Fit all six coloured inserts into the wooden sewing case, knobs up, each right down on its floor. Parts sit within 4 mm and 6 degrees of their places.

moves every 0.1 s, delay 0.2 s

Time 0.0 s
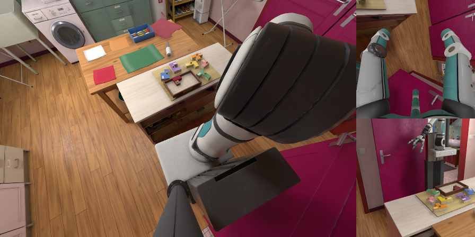C565 R609613380552573544575484436158t500410647i585472647m553573647r447573647l415472647e528528273

hold
B501498500
B503492502
B506484503
B509475505
B512468506
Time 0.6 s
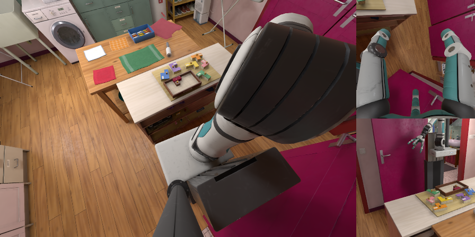C565 R610612381552573544575484436158t500410647i585472647m553573647r447573647l415472647e528528273

B514461508
B517454509
B519448510
B521444511
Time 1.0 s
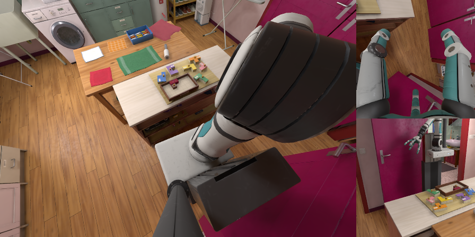C565 R610613381552573544575484436158t500410647i585472647m553573647r447573647l415472647e527528272

B522440512
B524437513
B525434513
R501500501 B525433514
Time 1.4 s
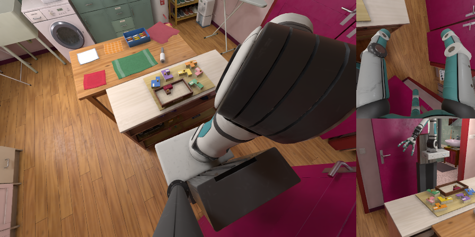C565 R609613381552573544575484436158t500410647i585472647m553573647r447573647l415472647e526528271

B525432514
B525433513
B524435513
B523438513
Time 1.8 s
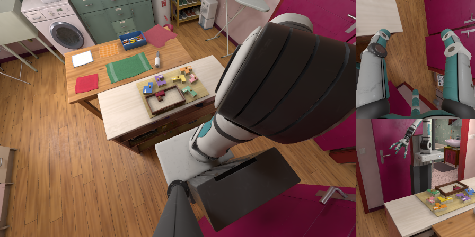C565 R609613380552573544575484436158t500410647i585472647m553573647r447573647l415472647e525528270

B521442512
B520447510
B518452509
B516457509
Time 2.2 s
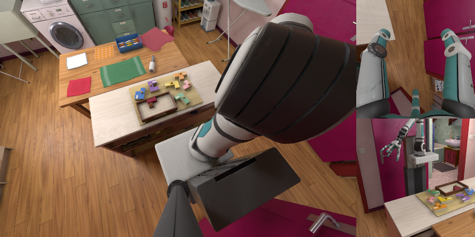C565 R609613380552573544575484436158t500410647i585472647m553573647r447573647l415472647e526528270

B513464508
B510472506
B507480504
B505487502
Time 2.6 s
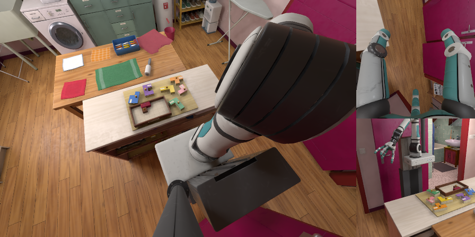C565 R609613380552573544575484436158t500410647i585472647m553573647r447573647l415472647e526528271

hold
hold
hold
hold
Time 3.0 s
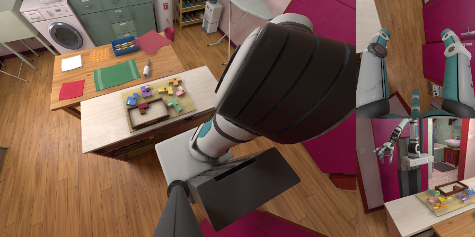C565 R609613380552573544575484436158t500410647i585472647m553573647r447573647l415472647e528528272

hold
hold
R500500500t500504500i496501500m498497500r502497500l504501500
R498500501500499500500t500507500i493502500m496494500r504494500l507502500
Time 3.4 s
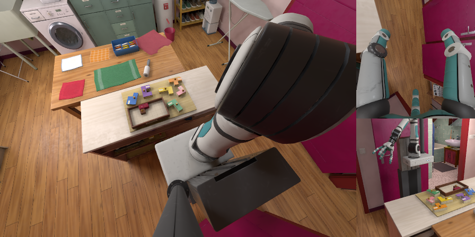C565 R609613380552573544575484436158t500410647i585472647m553573647r447573647l415472647e528528273

R493499502499498501500t500510500i491503500m494492500r506492500l509503500
R487499504498497503500t500510500i491503500m494492500r506492500l509503500
R478499507497494504500t500509500i490503500m494492500r506492500l510503500
R471500510495492505500t500506500i490504500m494491500r506491500l510504500
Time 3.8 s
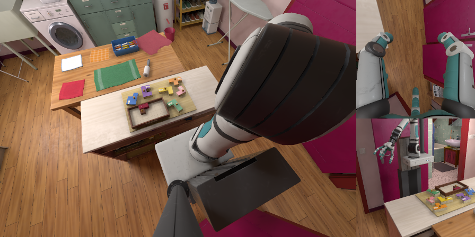C565 R607613381551574544577485438146t500419647i577475647m548565647r452565647l423475647e528528272

R462501513493489506500t500505500i490504500m494491500r506491500l510504500
R455505515492487507500t500505500i490503500m494491500r506491500l510503500
R450511517492486507500t500506500i490503500m493491500r507491500l510503500
R447518518491486508500t500507500i489503500m493491500r507491500l511503500
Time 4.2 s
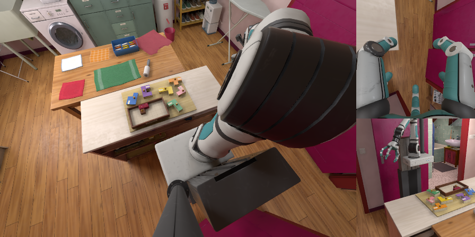C565 R593613386539581544585486450123t500428647i565479647m540555647r460555647l435479647e529528272

R445527519489485508500t500508500i489503500m493491500r507491500l511503500
R445536520489485507500t500509500i489504500m493491500r507491500l511504500
R445544519489485506500t500509500i489504500m493491500r507491500l511504500
R445548519489485506500t500509500i489504500m493491500r507491500l511504500
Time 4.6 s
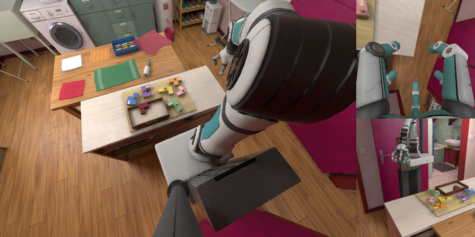C565 R570622393522590538595489471100t500437647i553483647m532545647r468545647l447483647e532527277

R445550519489485505500t500509500i489504500m493490500r507490500l511504500
R446551519489485504500t500510500i494502500m497495500r503495500l506502500
R445551518488485504500t500510500i494502500m497495500r503495500l506502500
R446551518488485504500t500511500
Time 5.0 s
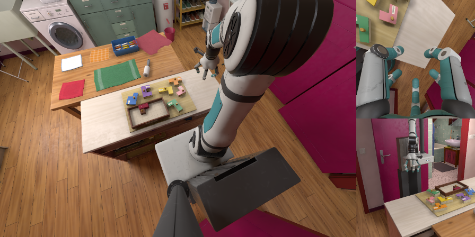C565 R546643401509596525600493493074t500448647i540487647m524534647r476534647l460487647e535528296

R449552517489486503500t500506500
R454552515490487502500t500506500
R462551513492489501500t500504498i495501498m497496498r503496498l505501498
R470548510494492501500t500503500i500500499m500500499r500500499l500500499
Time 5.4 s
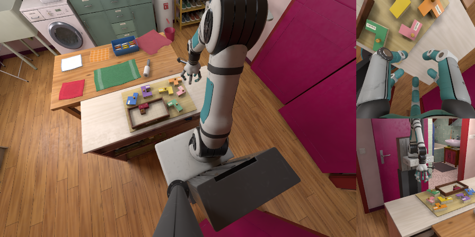C565 R524665408501600509599497515062t500459647i536489647m522531647r478531647l464489647e531537320

R480543506496494501500t500501500i501500500l499500500
R488537503498496500500m501502501r499502501
R494528501
R498519500
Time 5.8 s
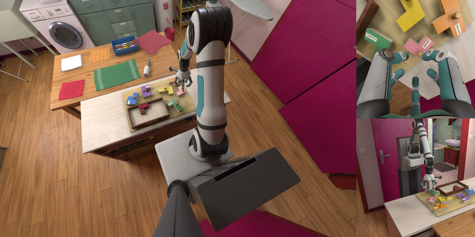C565 R512684412500600500596500526058t500462647i535489646m522530646r478530646l465489646e524549338

R501510500500500501500
R501504499
hold
hold
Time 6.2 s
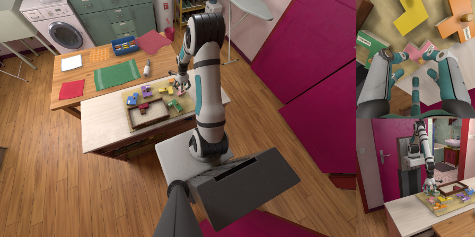C565 R511692412500600500596500527059t500462647i536489647m522531647r478531647l464489647e523554344

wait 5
R501498499
hold
R501499499
hold
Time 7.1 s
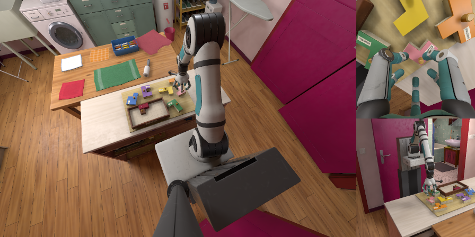C565 R511692412500600500596500527059t500462647i536489647m522531647r478531647l464489647e523554344

hold
R502499500t500502500i498500500m499498500r501498500l502500500
Rt500505500i495501500m497495500r503495500l505501500
R504499502t500505500
R505500503500501500500t500505500i495502500m497496500r503496500l505502500
R506503504t500503499i496502499m497496499r503496499l504502499
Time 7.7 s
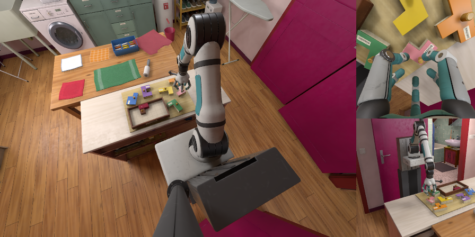C565 R511692412500600500596500527053t500466647i533489647m521528647r479528647l467489647e523554344

R506506504t500511496i485505494m490487494r510487494l515505494
R506508504t500501500i499500500m499499500r501499500l501500500
R505508503500501500500t500506498i492502497m495493497r505493497l508502497
R503506501t500496502i506498503m504505503r496505503l494498503
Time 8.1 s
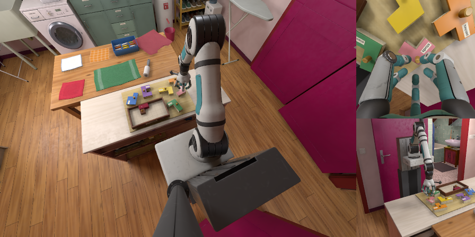C565 R514694414500600500597500526034t500474645i524493644m514520644r486520644l476493644e524556345

R501504500
hold
hold
hold
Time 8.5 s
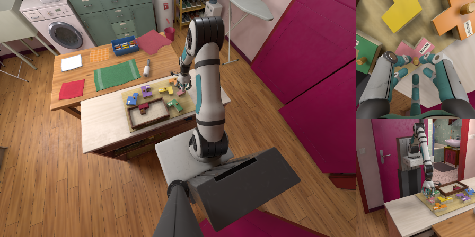C565 R515696415500600499597500525040t500471646i527491646m517522646r483522646l473491646e524558347

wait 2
R500502499t500503500i497501500m497497500r503497500l503501500
R500506499t500507500i493502500m495494500r505494500l507502500
R500511500t500510500i490503500m494491500r506491500l510503500
R500514500t500511500i489504500m493490500r507490500l511504500
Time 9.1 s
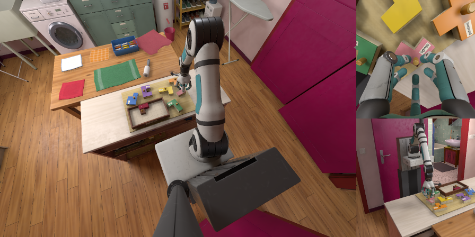C565 R514697415500600499597500525040t500472646i527491647m516522647r484522647l473491647e524558347

R501513499t500510500i490503499m496495499r504495499l510503499
R501508499t500505500i494502499m496495499r504495499l506502499
R501504499t500502499i496501498m497496498r503496498l504501498
Rt500508495i488504493m491488493r509488493l512504493
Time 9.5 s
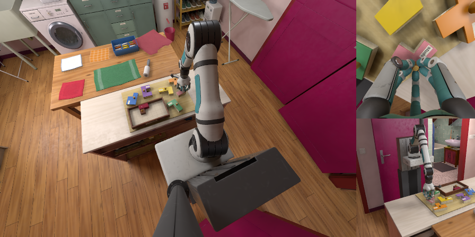C565 R514703415500600499597500525016t500485647i516495647m510513647r490513647l484495647e524562350

Rt500513492i481506488m487483487r513482487l519506488
Rt500515491i479507486m486481485r514481485l521507486
R500498499t500515491i479508486l521508486
R500495499l520508486
R500490499
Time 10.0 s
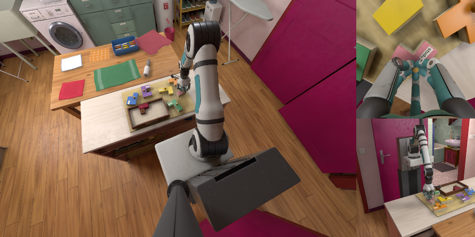C565 R514703415500600499597500525010t500487645i512495645m507510646r493510646l488495645e524562351

R499482498501499500500
R496475497500498500500
R489470494500495500500t500514492i480507487m488482486r513482486l519508487
R480471490500492500500
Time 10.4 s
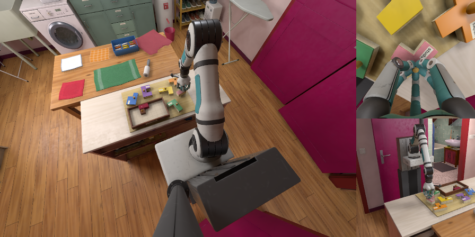C565 R514700415500600500597500526010t500487645i512495645m507510646r493510646l488495645e524560348

R470477484500487500500
R461485480500483500500t500513492i481507487m488483487r512483487
R453492476500480500500l518507488
R447497474500478500500i482506488m489484488
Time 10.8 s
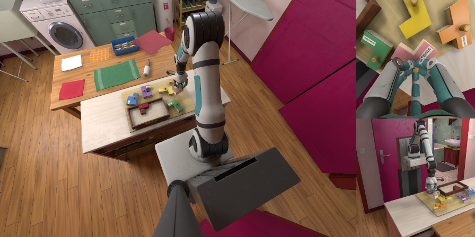C565 R506688411500600500593500537010t500487645i512495645m508510646r493510646l488495645e521553341

R444499472499477500500t500512493r511484488l517507489
R443499472499476501500
R443499472500476501500
R444499472500476501500
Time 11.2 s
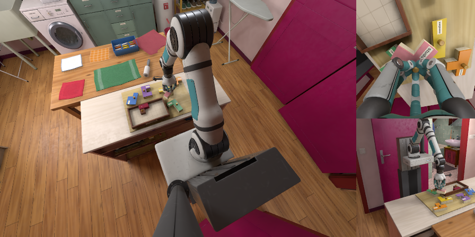C565 R484687401501600500577499564010t500487645i512495645m508510646r493510646l488495645e511550336

R444499472500476501500
R444499472499476501500i483506489m489485488l516507489
R444499472499476501500
R445499472500476501500
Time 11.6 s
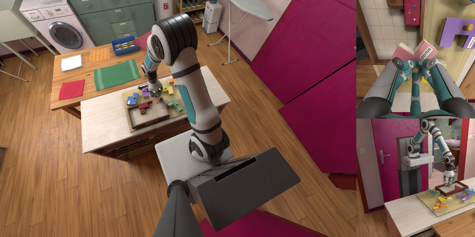C565 R459687389500600500549499587010t500487646i512495645m508510646r492510646l488495645e500551330

R448499474500478501500
R453499476500480500500
R462502481500484500500
R472505485500488501500
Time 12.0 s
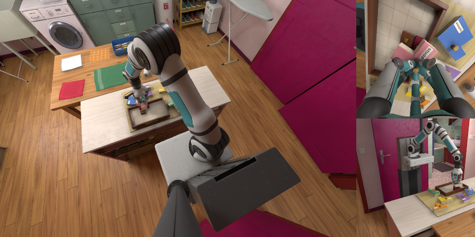C565 R435687377500600500516500599010t500487646i512495645m507510646r492510646l488495645e489554325

R482508491499492501500
R490508494499495501500
R497507497
R500504499
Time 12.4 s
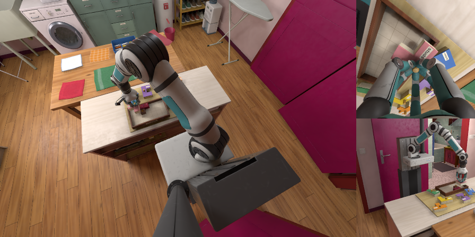C565 R422689371501600500497500600010t500487646i512495645m507510646r492510646l488495645e481558323

hold
R501499500
hold
hold
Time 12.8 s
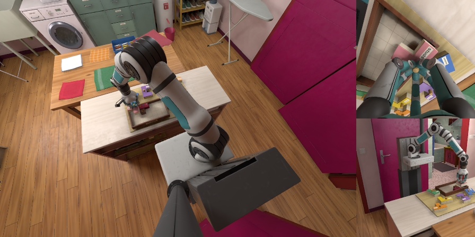C565 R421692370500600499495501600010t500487646i512495645m507510646r492510646l488495645e480560324

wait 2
R500499500501499500500
hold
R500501500
R501503500
R501505500
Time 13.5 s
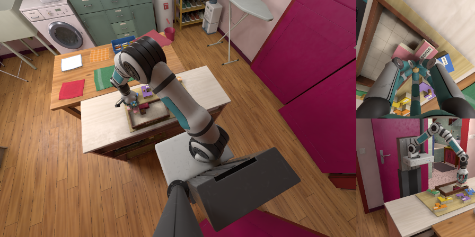C565 R420692371500600500494500600010t500487646i512495645m507510646r492510646l488495645e480560324

R501507499
R501507499
R502505499
R502502500t500511493m490484488r510484488
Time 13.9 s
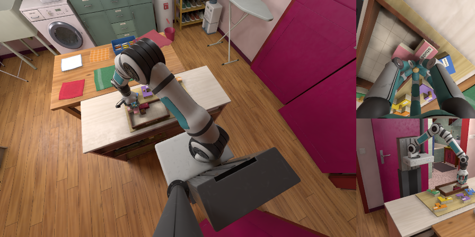C565 R420695371500600500495500600010t500487646i512495645m507510646r492510646l488495645e479562324

hold
R501499499
Rt500512493i482507488
Rm489483487r511483487l517508488
R501499500t500513493i481507487l518508488
R501501500
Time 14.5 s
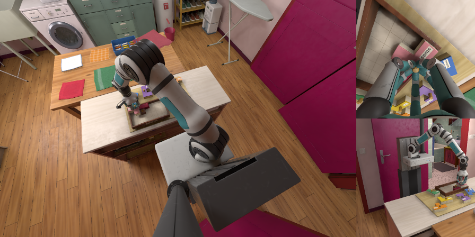C565 R420696371500600500495500600010t500487645i512495645m508510646r492510646l488495645e478563325

R501504500
R501507500
R502509501t500512493i482507488m490484488r510484488l516507489
R502508501t500511494i483506489m490485489l516507490
R501505500500500501500r510485489l515507490
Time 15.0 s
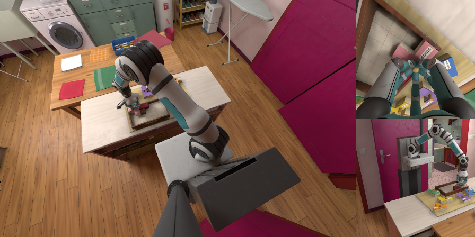C565 R420698371500600500494500600010t500487646i512495645m508510646r492510646l488495645e478564325

Ri484506489
Rm491486490
Rt500510494i484506490r509485490l515507491
hold
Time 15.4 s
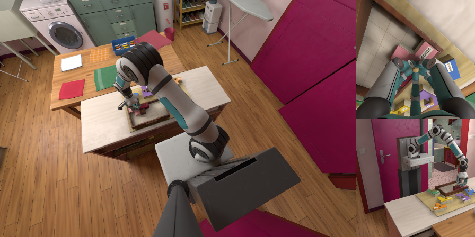C565 R420701371499600500494500600010t500487646i512495645m508510646r492510646l488495645e477565326

Rt500508496i488504493m493489493r507489493l511505494
Rt500503499i496502498m498496498r503496498l504502498
Rt500499500i501500500m500500499r500500499l500500499
Rm500501500r500500499l499500500
Rt500499499m500500499r499500499
Ri500500499m500500499r499500500l499500500
Rt500497500i503499500m502502500r498502500l497499500
Rt500492500i508498500m505507500r495507500l492498500
R502498500t500489500i512497500m507509500r493510500l489497500
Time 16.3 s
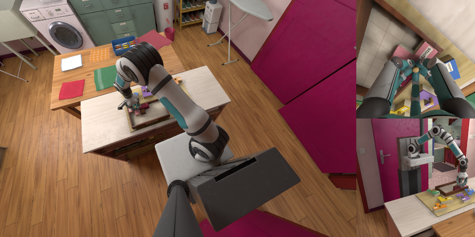C565 R420701371499600500494500600014t500485646i514495646m509512646r491512646l486495646e477565326

R501497500t500489501i512496501m507510501r493510501l488497501
R501494500i508498501m505507501l492498501
R503488501500499500500i504499501
R506482503500498500500
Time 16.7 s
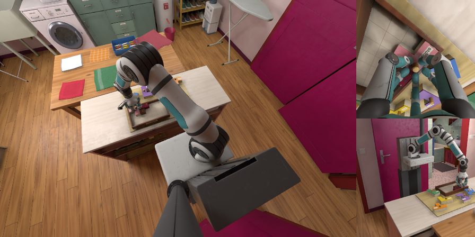C565 R420701371499600500494500600034t500474646i524492646m515520646r485520646l476492646e477565326

R514479510500494500500
R523481519500490500500
R533487529500486500500
R541494535500483500500
